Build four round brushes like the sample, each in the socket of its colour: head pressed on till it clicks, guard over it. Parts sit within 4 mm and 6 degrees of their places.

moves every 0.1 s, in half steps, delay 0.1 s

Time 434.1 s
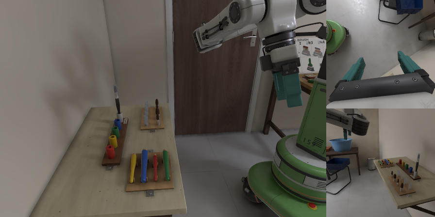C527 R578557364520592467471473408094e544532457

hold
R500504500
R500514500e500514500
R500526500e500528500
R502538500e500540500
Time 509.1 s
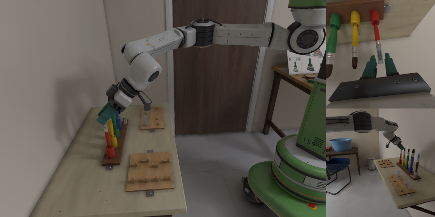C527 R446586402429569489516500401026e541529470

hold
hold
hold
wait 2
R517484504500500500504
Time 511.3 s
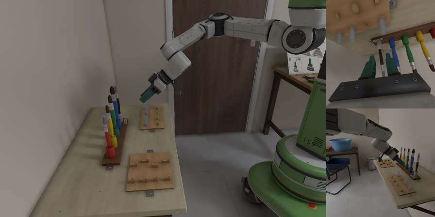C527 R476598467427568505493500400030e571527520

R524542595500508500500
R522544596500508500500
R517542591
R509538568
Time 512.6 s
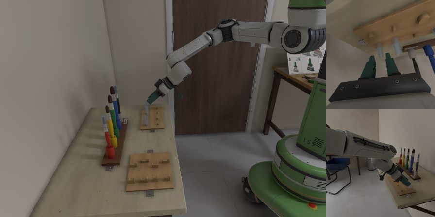C527 R480615498428568510486500401030e585535530

R474522502500500502485
R486512501
R494506501500500500500
hold
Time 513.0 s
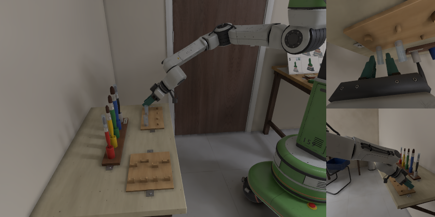C527 R474621499427568511485500401030e580539527

hold
hold
R500474498
R498448492
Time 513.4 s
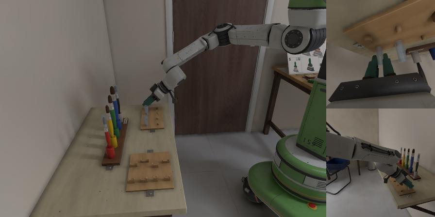C527 R474621499428568511485500401017e580539527

R494428473
R488422447e483454488
R482424428500498500500e468460477
R477432419500496500500e465464471
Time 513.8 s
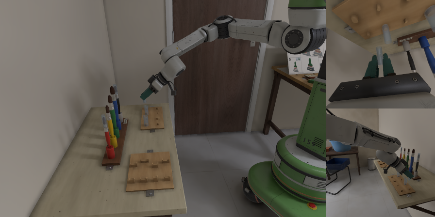C527 R472605491428568511485500401017e578530526

R474438414500492500500e459466464
R474442412500490500500e459472462
R471444410500490500500
R469448409500488500500
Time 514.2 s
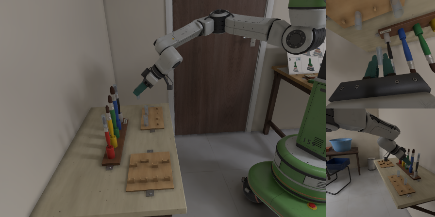C527 R467593475427568507490500400017e570523519

R468450407500488500500
R468454407500488500500
R466454407500490502500
R466456407500490502500
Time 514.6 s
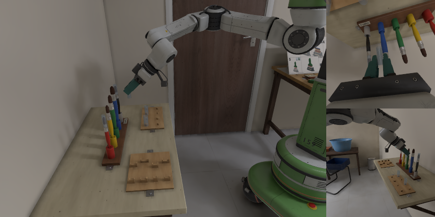C527 R459582452427568500500500400017e561518508

R464458406500488500500
R462460406500488500500
R462464404500490500500
R463470408500492500500
